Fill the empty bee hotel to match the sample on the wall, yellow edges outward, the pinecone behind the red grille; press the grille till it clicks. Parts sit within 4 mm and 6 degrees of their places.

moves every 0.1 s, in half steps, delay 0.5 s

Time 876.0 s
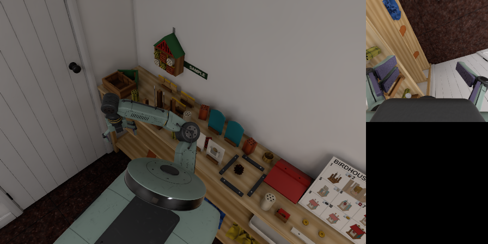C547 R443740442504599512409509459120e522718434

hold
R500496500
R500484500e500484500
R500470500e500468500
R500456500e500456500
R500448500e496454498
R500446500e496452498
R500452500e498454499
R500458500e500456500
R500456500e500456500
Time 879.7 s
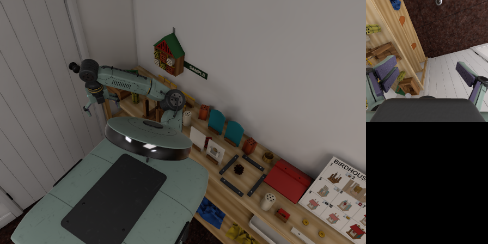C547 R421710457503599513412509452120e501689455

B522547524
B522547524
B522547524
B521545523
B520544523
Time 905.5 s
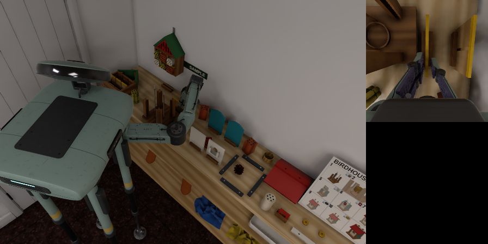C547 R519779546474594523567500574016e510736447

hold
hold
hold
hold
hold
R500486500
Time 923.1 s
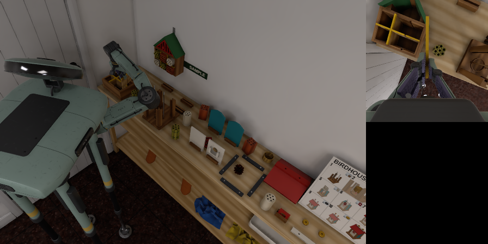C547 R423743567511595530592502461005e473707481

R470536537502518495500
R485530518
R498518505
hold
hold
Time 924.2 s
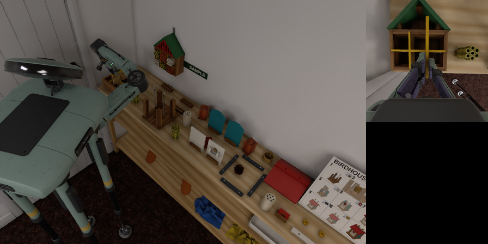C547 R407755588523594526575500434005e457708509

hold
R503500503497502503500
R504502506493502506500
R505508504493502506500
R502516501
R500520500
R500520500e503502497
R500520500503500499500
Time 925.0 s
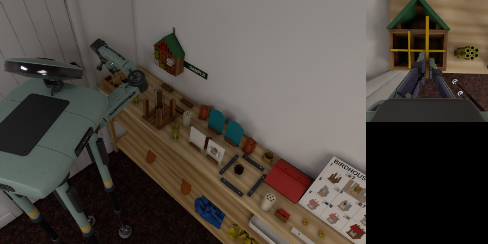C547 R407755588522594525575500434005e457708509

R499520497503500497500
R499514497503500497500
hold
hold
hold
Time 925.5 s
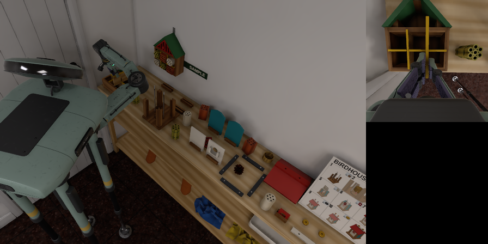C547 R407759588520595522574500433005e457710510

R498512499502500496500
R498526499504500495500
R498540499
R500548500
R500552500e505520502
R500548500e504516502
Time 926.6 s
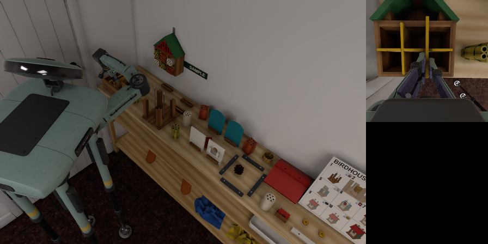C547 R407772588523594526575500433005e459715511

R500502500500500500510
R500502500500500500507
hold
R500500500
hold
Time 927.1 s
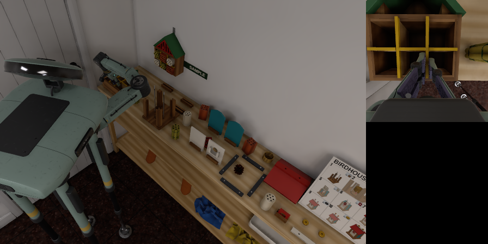C547 R407776588523594526575500433005e459717511

hold
R500488500
R503470499
R507444499500498500500
R515426496498492499500e501464483
R535422490497482497500
R560434483495470496540
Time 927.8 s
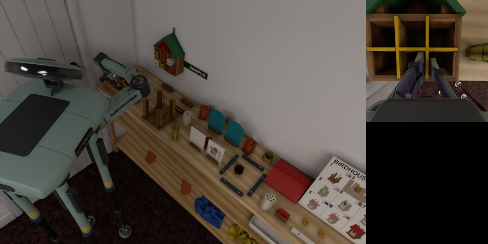C547 R407777588523594526575500433013e459717511

R575452479494464495540
R578468478494462495540e539500439
R575480479494462493540e535504441
R575484479494462493540e535510443
R575484479493462492540e530510448
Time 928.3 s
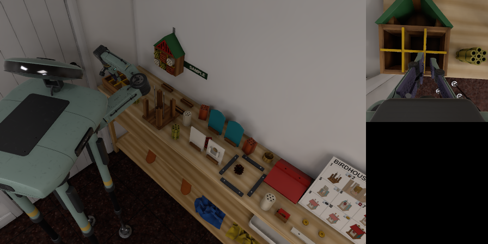C547 R410762587522594527579499438013e460711507

R573486478493464490540e525508450
R576484477494464489540e523508449
R574486477494464489500e520508452
R574486477492464488500e517508457
R572486476493464486500e515506458
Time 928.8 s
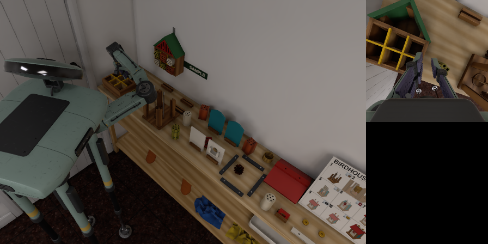C547 R430754581517594529594492468023e471712491

R572486478493464486500e512502459
R572486476491464485500
R571488475491464485500
R567488473490466484500
R563490473490466484500e505498469
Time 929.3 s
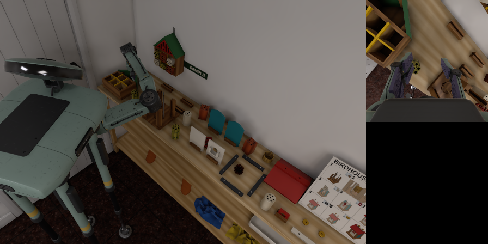C547 R449750575516594529598483501067e476714478

R561490473490466484500e503494469
R557490471487468485500e502494472
R555490470487468485500e502496477
R553492469484466486500e502496477
R552492468484466486500e501494478
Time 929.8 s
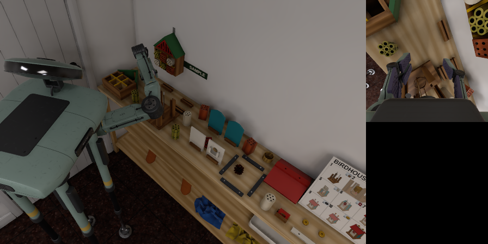C547 R467746569519594528590472533072e479716469

R552492468484468486500e500494480
R547494469484468486500e499494478
R549496465483468488500
R548496462482468487500
R547498460481468489500
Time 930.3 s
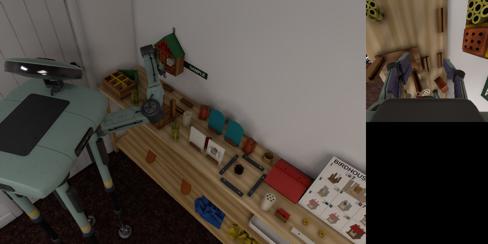C547 R484744560524594523569467565072e480714461

R547502455481468489500
R549508450481468489500e500498467
R547512444480468491500e498496462
R547520436480470491500
R549530426477470492500
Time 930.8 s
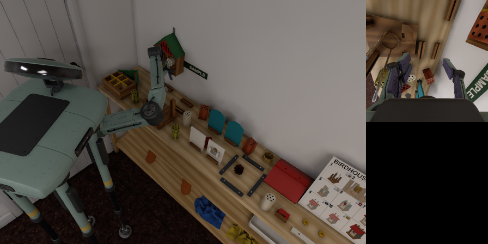C547 R495742552528594518546471584072e480714456

R551546422479472493500
R550558424478474495500
R547568440485482495500e499526453
R540570461488488497500e501526470
R527558479e502522486
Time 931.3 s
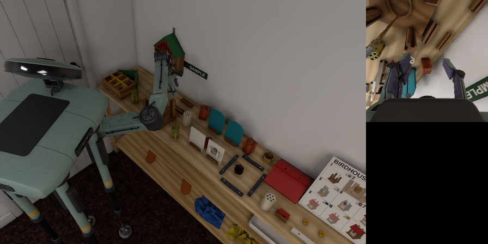C547 R508745539532594510517484597072e480714447

R517536492
R507516499500500500500
hold
hold
hold
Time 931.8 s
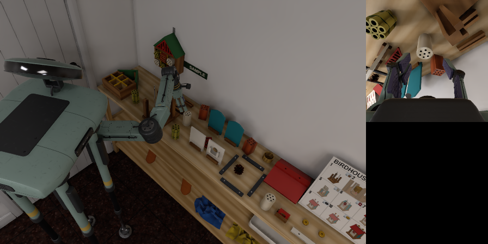C547 R520760522536593502497499600072e480720434

R504508502500498500491
R508518501
R513530501
R515534500
R513530499
R509524500
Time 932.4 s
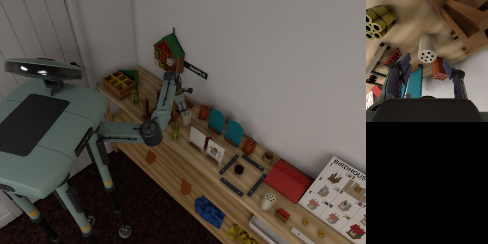C547 R522765521536593501496500600072e480723434

R504512500
R502504501
hold
R500500500501500498460
R500500500501500498460
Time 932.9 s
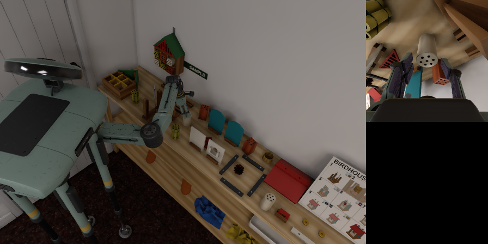C547 R525772521535594501495500600063e481727434

R500500500500500500460
R500500500500500500460
R500500500500500500460
R500500500500500500490
R500500500500500500490
R500500500500500500490
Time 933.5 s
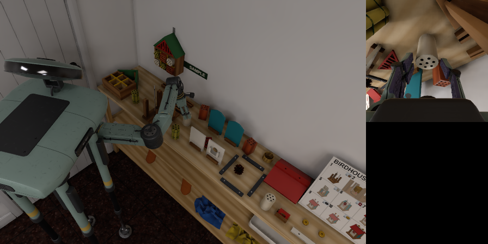C547 R526773521536593502495500600058e481728434

hold
hold
hold
hold
R500486500
R498468504500498500500
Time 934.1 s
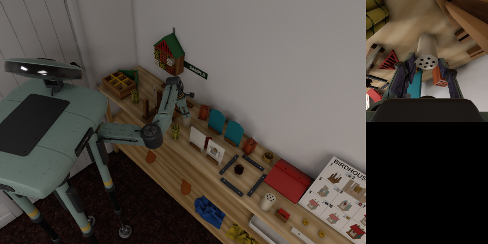C547 R526773521536593502495500600051e481728434

R493440515500492500500e497468512
R485424528501486503500e496458523
R474424552503476503500
R464438574503466503500
R458456584504460502500
R450466585504458502500
R443472582504460500500e502492545
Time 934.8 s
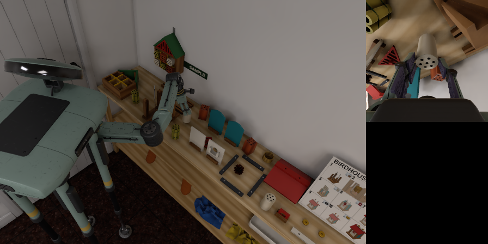C547 R525765523536593503492500600051e481725435

R433474586504460500500e500488548
R422478581503462499500e498490548
R413480577501462498500e497490551
R403482573499462497500e496494553
R401482567499464497500e493490554
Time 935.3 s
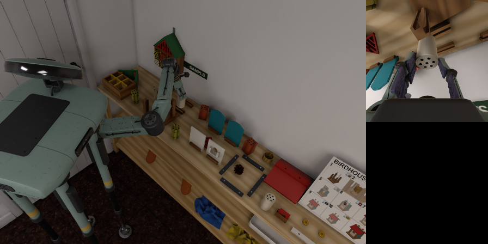C547 R512751545530594517458497591051e481719449

R399486562498464499500e491490553
R395486558496462498500e489488554
R392486554496462498500e487490558
R393486548496462498500e484492559
R389488546496460498500e483492558
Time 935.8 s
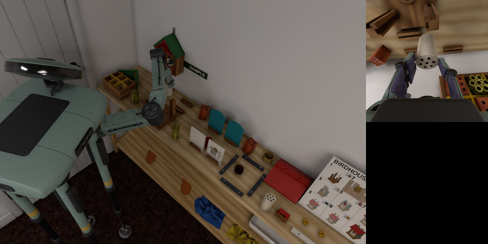C547 R492746563524593526432497574051e481717459

R392488544498460499500e482494555
R388488544500458500500e479494556
R388490544499458502500e476498557
R389494542502458501500e475502559
R392500539504460502500e477508555
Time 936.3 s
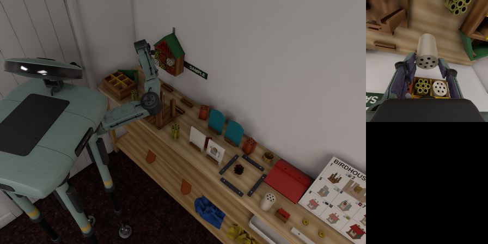C547 R465743577517594530412501547051e477714474

R406520534504466502500e483518547
R424542527504472502500e490528537
R454548519504482502500e497528521
R481536507
R497518501
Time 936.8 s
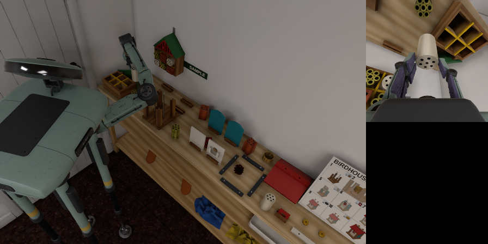C547 R433741589504594534400501508051e470713492

R501506498
hold
hold
R505502502
R508508501497500501500
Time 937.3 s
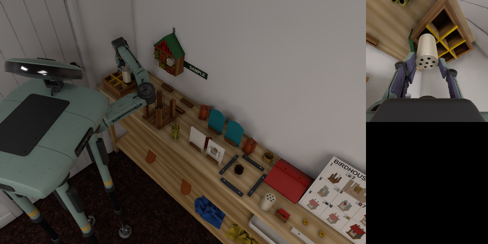C547 R423750593498593536400500494051e469719497

R506514501
R502516501
R496514500
R492510499
R492512499
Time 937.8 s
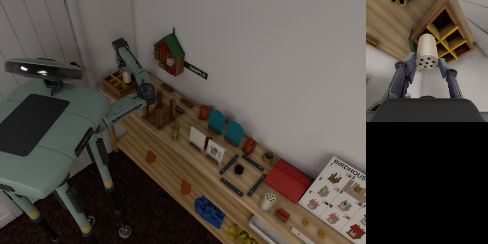C547 R423750593498593536400500495051e469719497

R496516500
R500526500
R503536499e507516494
R503546499e507516494
R503548499
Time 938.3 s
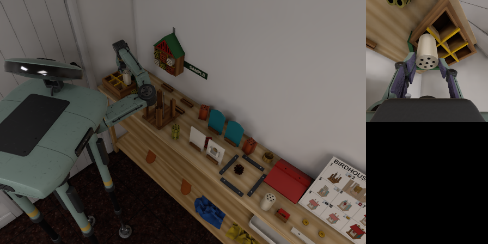C547 R423754593498594535400500495051e470721498

R500548500
R500546500
R500534500
R501520498
R501508498
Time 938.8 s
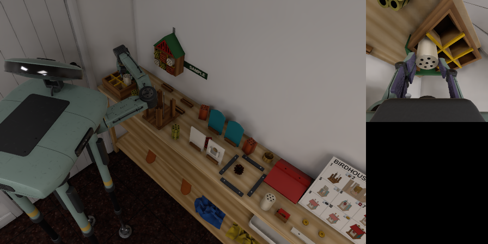C547 R423763593498594535400500495051e471724497

R500504500
hold
hold
R500504500500500500510
R500504500500500500508
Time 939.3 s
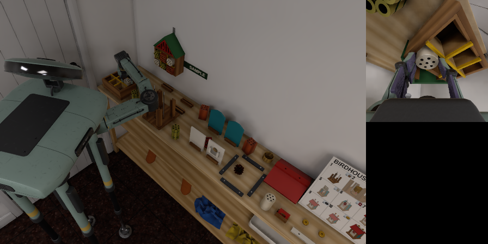C547 R423771593498593536400500495051e472730497

hold
hold
hold
hold
R500490500
R503474499
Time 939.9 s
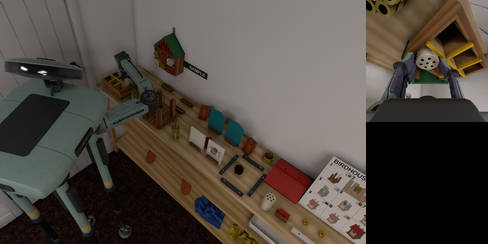C547 R423772593498593536400500495059e472730496

R519452493500508500500e500470491
R539440487497518501512e502458481
R563444478497528501500
R579458472497534501500
R587468467497538501500
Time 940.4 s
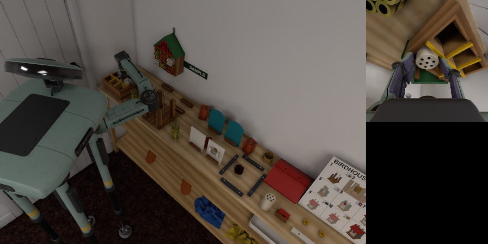C547 R423770593498593535400500495059e472729496

R589472468497538501500e514478456
R587478467497538501500e512480459
R587480467499538502500e512482455
R591482464502538501500
R588482465502538501500
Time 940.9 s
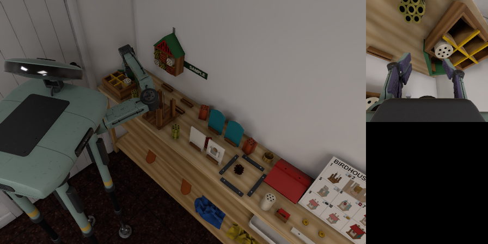C547 R437758588505594534401499516071e474722490

R593484465504540502500
R593486465504538502500e509492456
R591490464504538502500e507492455
R589492463505538504500e506494463
R590496462505538504500e507502461
